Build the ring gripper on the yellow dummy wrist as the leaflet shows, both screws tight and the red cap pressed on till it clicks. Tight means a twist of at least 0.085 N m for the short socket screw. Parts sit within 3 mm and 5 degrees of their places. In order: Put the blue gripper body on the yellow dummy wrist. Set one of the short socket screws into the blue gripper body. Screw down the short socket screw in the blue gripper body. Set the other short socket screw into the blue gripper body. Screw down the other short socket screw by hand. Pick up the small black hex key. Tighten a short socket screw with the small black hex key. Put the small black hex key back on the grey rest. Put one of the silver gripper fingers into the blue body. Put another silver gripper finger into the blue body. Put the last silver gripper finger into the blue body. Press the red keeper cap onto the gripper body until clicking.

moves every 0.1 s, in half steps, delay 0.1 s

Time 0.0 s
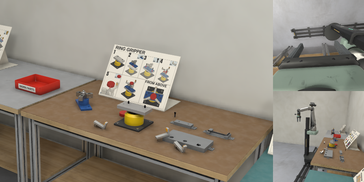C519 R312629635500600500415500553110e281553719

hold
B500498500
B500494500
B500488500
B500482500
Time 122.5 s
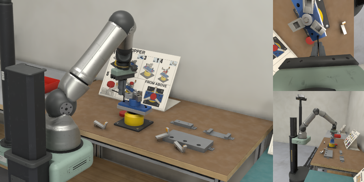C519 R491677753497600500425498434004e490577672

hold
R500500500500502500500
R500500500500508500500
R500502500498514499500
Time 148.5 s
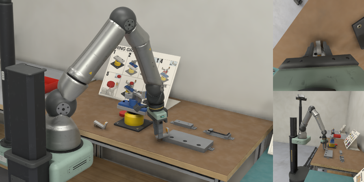C519 R534704695513599506463500593032e492571654

R502504501
R500502500
hold
hold
R500500500500500500468
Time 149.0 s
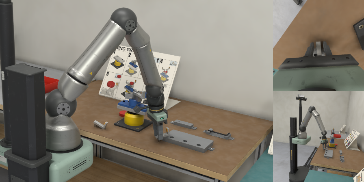C519 R535705695514599506463500593032e493571655

hold
hold
hold
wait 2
R500478500
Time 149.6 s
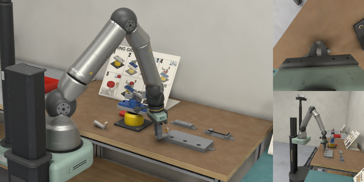C519 R534705695514599506463500593015e493571655

R500454500
R500426500
R502402501
R499388502
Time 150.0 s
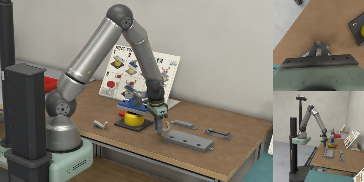C519 R535696695514599506463500593015e487567651

R495388506500498500500
R491392521499492502500e445472476
R486396537496486502500e457482486
R476410558495480503500
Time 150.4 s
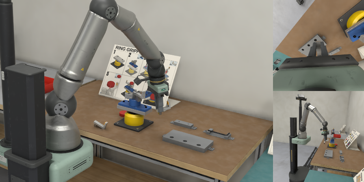C519 R533671697514599506460500592015e473559643

R466426578495474506500
R460448591494468508500
R458468597494466508500
R456482603495464506500
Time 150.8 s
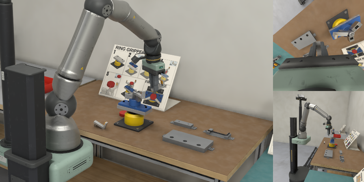C519 R526654713509600504443502582015e471558646

R454490604495464506500
R456506603497464507500
R458522597497466507500
R469538573499476504500
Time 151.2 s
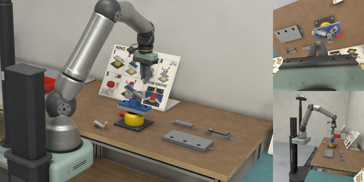C519 R516652736503600501423501564015e479564657

R480548543500486503500
R492542519
R498528506500498500500e515512507
R500516500
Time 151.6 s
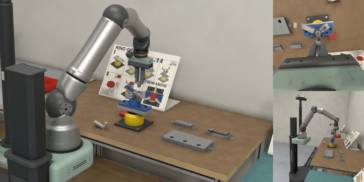C519 R511662747500600500415500553015e486571667

R501508498
hold
hold
hold
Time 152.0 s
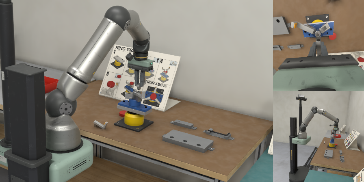C519 R512663747500600500415500553015e486572667

hold
hold
R500500500
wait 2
R500502500
R498508499
R498510499
R498510499
R498510499
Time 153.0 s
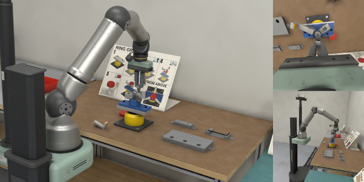C519 R511665747500600500415500553015e487572667

R500510500
R502510501
R500510500
R500510500
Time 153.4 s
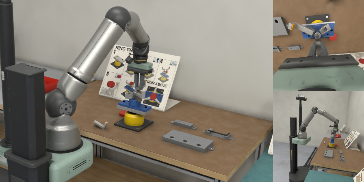C519 R511667747500600500415500553015e487573668

R500512500
R500512500
R500510500
R500510500
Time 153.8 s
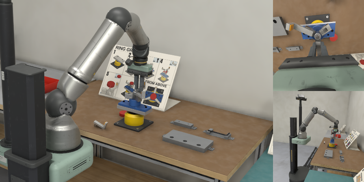C519 R511670747500600500415500553015e488573668

R500510500
R500500500
hold
hold
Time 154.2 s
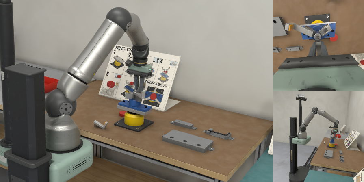C519 R511670747500600500415500553015e488573668

hold
hold
hold
R500500500500500500510
R500500500500500500509
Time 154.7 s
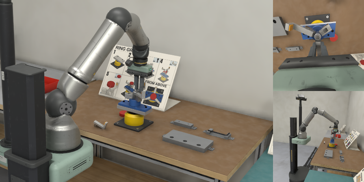C519 R511670747500600500415500553023e488573668

hold
hold
hold
hold
R500482500
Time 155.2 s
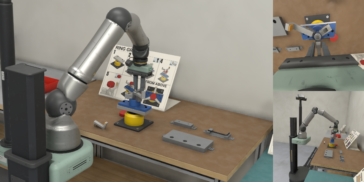C519 R511670747500600500415500553024e488573668

R500458500
R498432499500498500500
R494418498502492501508
R479416491503476505500
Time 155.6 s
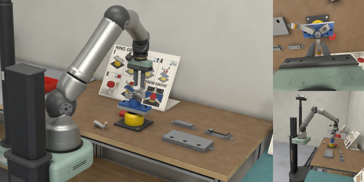C519 R511661747500600500415500553024e485571666

R463430483505460507500
R449474474507446508500
R441520471510436510500e501488460
R441554471511434512500e513498464
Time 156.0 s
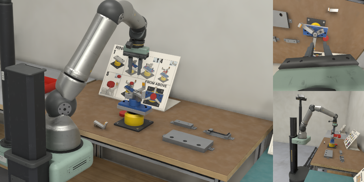C519 R502649742494600504402493520032e480564656

R440570469512434510500e520504472
R436576471515434507500e527508476
R439578471516434505500
R440578469518436507500
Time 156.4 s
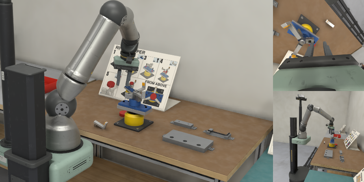C519 R488664736485598508406488469032e486566651

R439578471518436507500
R439580471519436505500
R440580472522440505500
R449568477520450504500
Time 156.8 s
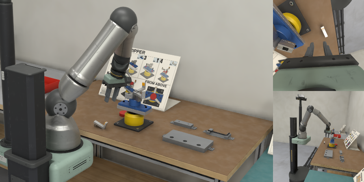C519 R475682729475596512433492426032e497573649

R463554483514464501500
R475538490507478501500
R485524496504488501500
R494512501
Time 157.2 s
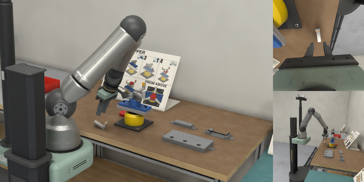C519 R467693726471595515452499412032e501578651

R499506502
hold
hold
hold
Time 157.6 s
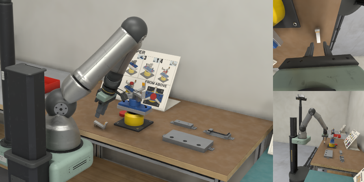C519 R467694726470594515454500411032e502579652

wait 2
R496516502
R493532505
R489540507
R488538506
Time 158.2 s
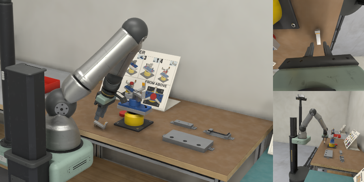C519 R465700727470594515454499411032e503581657

R491528505
R495518503
R497510500
hold
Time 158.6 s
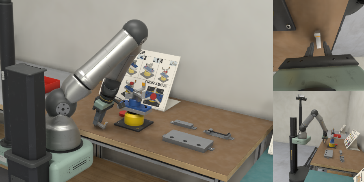C519 R464705728470594515453499411032e503583661

R500502500
R500502500500500500468
hold
hold
